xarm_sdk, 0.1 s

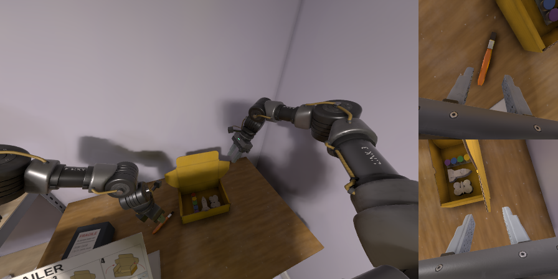R 634 -280 1061, 0 44 -90, 100 0 0, 45. L 494 109 932, 13 -14 -98, -74 -67 0, 46. Base. Camera 141 -24 1547, 79 -22 -57, -26 -97 0
right.set_servo_cartesian([633.5, -279.9, 1061.2, -179.9, -26.1, 89.8])
right.set_gripper_position(350)
left.set_servo_cartesian([493.8, 109.4, 932.0, 179.9, -11.0, -47.8])
left.set_gripper_position(359)
base.move(0.0, 0.0, 0.0)

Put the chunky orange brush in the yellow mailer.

right.set_servo_cartesian([633.0, -279.5, 1061.8, -179.9, -26.1, 89.9])
left.set_servo_cartesian([493.4, 109.4, 932.5, 180.0, -11.0, -47.7])
base.move(0.1, 0.0, 0.0)
